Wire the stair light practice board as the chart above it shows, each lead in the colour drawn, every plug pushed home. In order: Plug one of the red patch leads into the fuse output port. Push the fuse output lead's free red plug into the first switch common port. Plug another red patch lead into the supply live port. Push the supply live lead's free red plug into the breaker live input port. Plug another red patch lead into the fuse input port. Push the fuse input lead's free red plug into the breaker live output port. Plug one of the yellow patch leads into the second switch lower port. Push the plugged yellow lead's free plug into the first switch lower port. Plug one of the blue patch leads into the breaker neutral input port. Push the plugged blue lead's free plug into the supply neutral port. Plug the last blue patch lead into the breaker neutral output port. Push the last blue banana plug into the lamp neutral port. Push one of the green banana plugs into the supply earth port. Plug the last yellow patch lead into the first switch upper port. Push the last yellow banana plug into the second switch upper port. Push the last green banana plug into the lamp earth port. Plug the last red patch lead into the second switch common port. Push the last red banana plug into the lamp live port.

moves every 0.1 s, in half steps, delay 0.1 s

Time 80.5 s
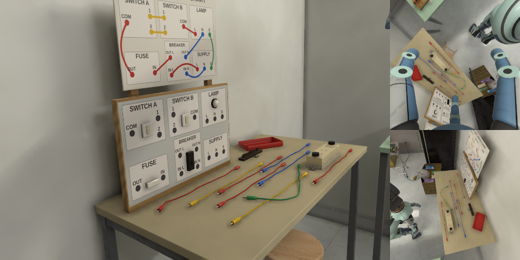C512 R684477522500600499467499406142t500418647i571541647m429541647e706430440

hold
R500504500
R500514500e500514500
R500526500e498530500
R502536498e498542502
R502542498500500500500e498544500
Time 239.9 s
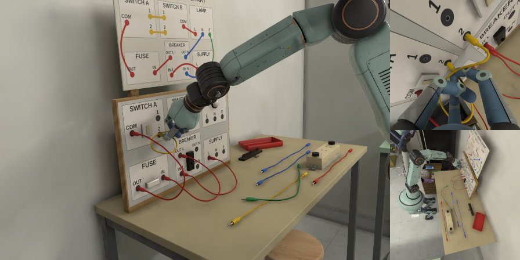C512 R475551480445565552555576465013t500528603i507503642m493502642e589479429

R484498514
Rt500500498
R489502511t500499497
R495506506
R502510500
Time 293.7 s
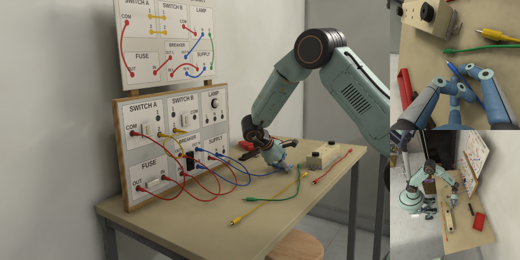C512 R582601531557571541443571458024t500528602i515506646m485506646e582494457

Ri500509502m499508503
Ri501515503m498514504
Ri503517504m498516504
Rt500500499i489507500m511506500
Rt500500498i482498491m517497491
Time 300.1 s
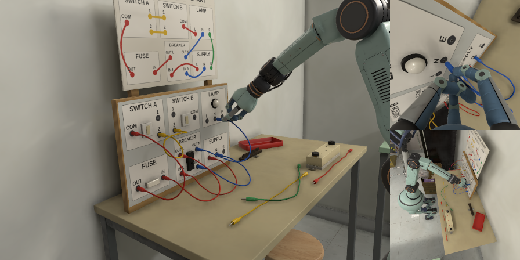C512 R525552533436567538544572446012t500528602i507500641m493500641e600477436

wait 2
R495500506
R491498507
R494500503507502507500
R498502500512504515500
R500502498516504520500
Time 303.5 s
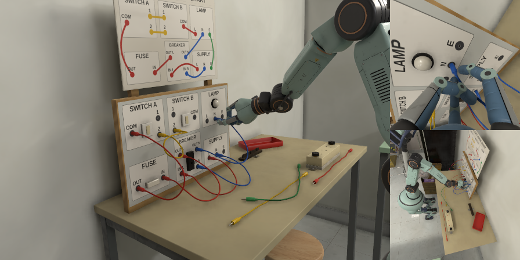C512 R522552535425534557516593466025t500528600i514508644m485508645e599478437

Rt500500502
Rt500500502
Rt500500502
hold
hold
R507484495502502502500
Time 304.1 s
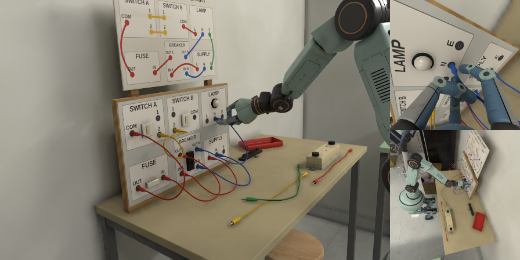C512 R522552535425534557516593466026t500528602i516509647m485509647e599478437

R515464490502504502500
R535454477496510502500
R553456469488518499500
R573484477480528496500
R587518493473538493500
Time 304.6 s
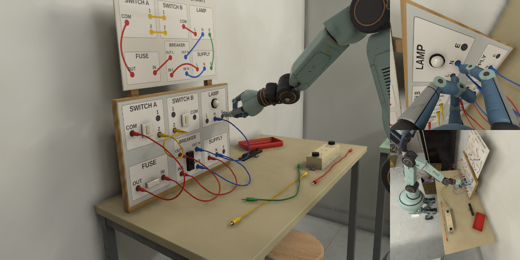C512 R530543531430535562512591461026t500528602i516509647m485509647e605474426

R586544503469542493500
R582554504469546491500
R579558498469548491500
R575562492471548491500
R568560489477546490500
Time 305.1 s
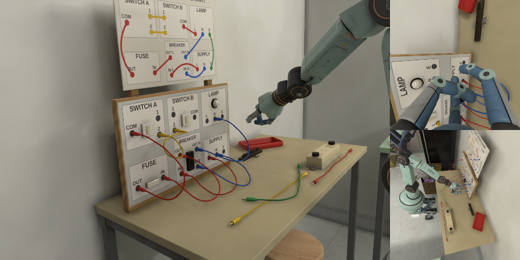C512 R553554530459557571497577436026t500528602i516509647m485509647e609472418

R562556486483544490500
R562558484487544489500
R568568481489546487500
R575576480492548483500
R575578478494546479500
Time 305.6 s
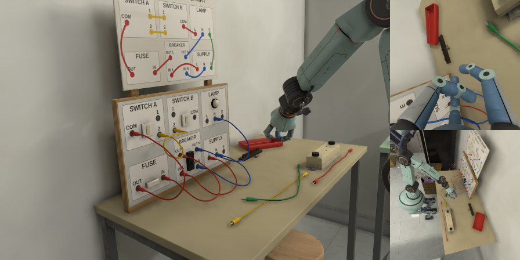C512 R573571526496571571475568431026t500528602i516509647m485509647e608473421

R562576480496538479500
R546572485498528482500
R529562493496518483500
R512548497495510489500
R504530498497504494500
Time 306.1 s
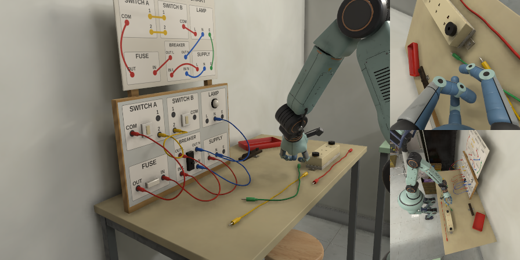C512 R589590522530570565467571438026t500528602i516509647m485509647e599478435

hold
R500502500
hold
hold
hold
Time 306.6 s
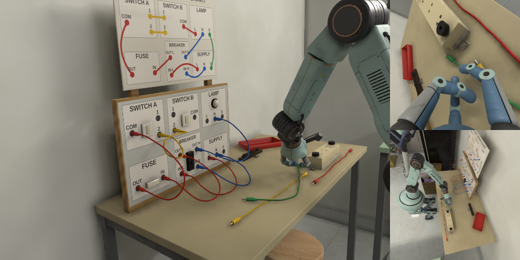C512 R590594522533570563468571437026t500528602i516509647m485509647e596479439

R509506515
R517514530
R520518536
R519518532
R512520521
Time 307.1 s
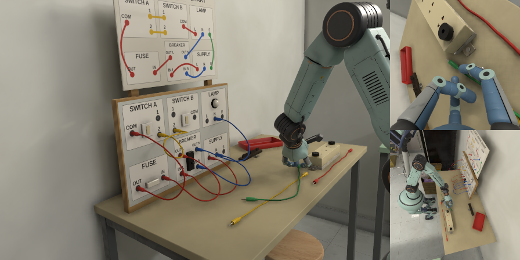C512 R593597528533571563468571437026t500528602i516509647m485509647e595481443

R505524511500498500500
R502524502
R500520500
R500516500i500504501m500504501
Ri500509503m499509503
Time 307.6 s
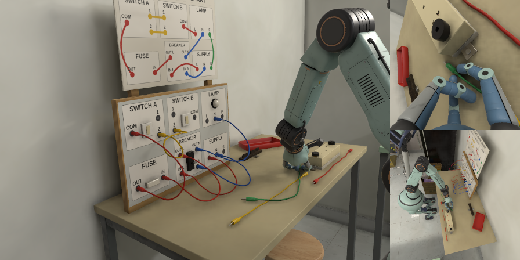C512 R594601530532570563468571437023t500528602i515503645m486504645e593484448

Ri500515504m499515504
Ri501515504m498516504
Ri488506500m511506500
Rt500500498i483497491m517497491
hold
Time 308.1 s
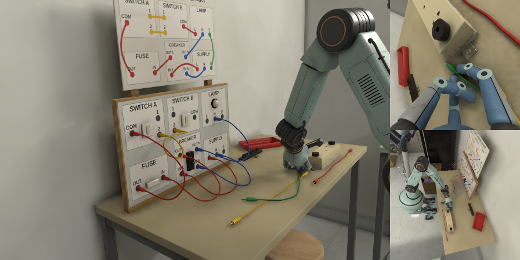C512 R594601530532570563468571437019t500528602i511504646m489504645e593484448

Rt500500499i492500495m508500495
Ri493503498m506503499
Rt500500501i493503498m505504499
Rt500500502m504504500
hold
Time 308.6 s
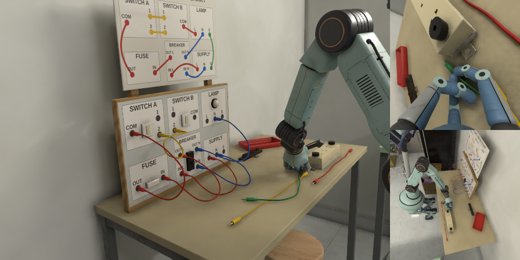C512 R594602530532571563468571437014t500528601i508501642m492501642e593484448

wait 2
Rt500499497i489497495m512497495
Ri485497491m515497492
hold
Rm514499492
Rt500501501
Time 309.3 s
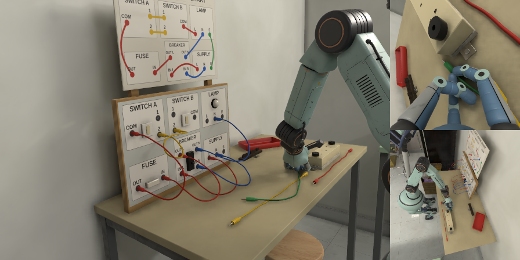C512 R594603530532571563468571437012t500527600i507499642m493499642e593484449

Rt500501502i486499492m513500493
Rt500501502
hold
hold
hold
R500482500502498504500
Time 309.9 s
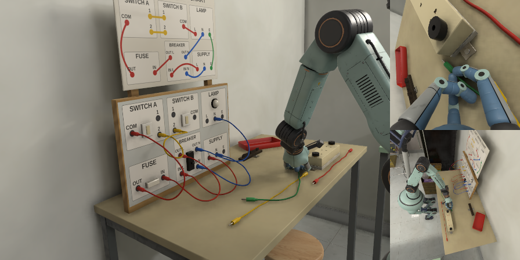C512 R594603530532571563468571437013t500529602i507499642m493499642e593484449

R496462500503494506500
R476450502501482512500
R453452505494468516500
R435462507490458517500
R427476508488452517500
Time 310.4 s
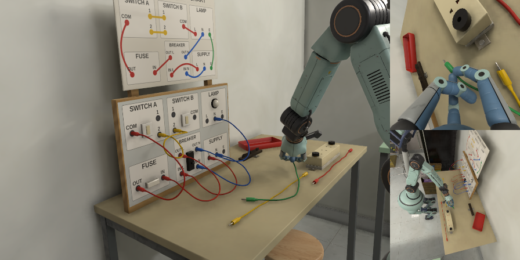C512 R586592531514574566473567431013t500529602i507499642m493499642e598479440

R423486510488446515500
R427490508491446513500
R431492509493446513500
R429492511494444516500
R428492513498444516500
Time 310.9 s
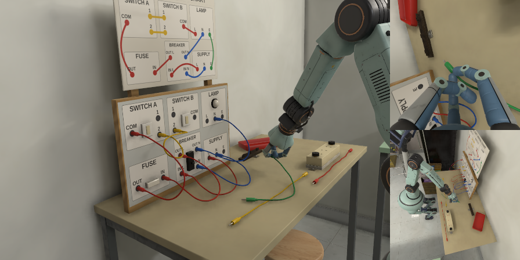C512 R565589532473579555503558418013t500529602i507499642m493499642e600478438

R430494513500446516500
R426496512502448518500
R424496514504448519500
R432498519506456517500
R446500520507466515500
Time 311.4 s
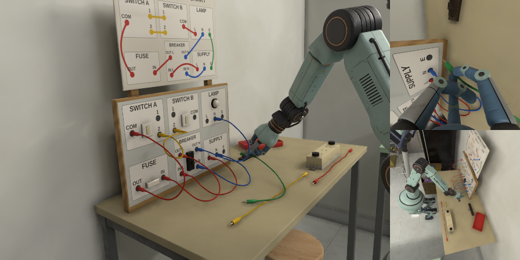C512 R544587535439572534532562428013t500529602i507499642m493499642e598483450

R462500520505480511500
R478500516504492504500
R489500509
hold
R500502500500500502500
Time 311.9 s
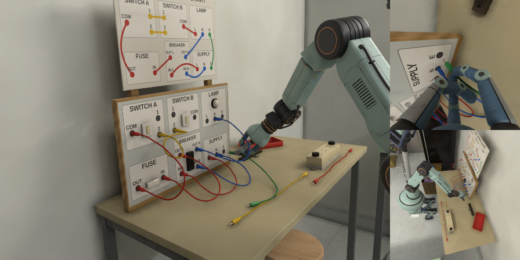C512 R536587538431567528538566435013t500529602i507499642m493499642e596488457

hold
hold
R500500500
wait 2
R496500504504504502500
R491502507506508505500
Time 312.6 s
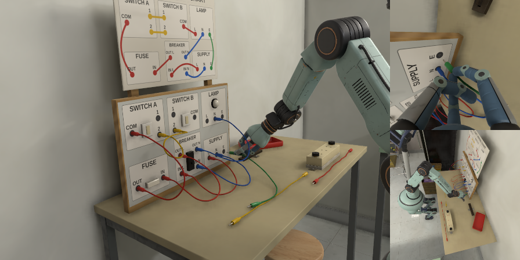C512 R536587538431566528537566435013t500529602i507499642m493499642e596488458

R491502507
R491500507
R491500507
R493500507
R493500507
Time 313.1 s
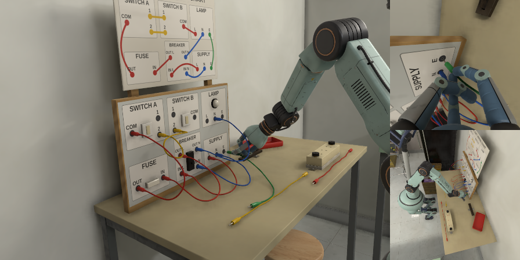C512 R534588540430564532534569435013t500529602i507499642m493499642e595489458

R491500507
hold
hold
R500500502
hold
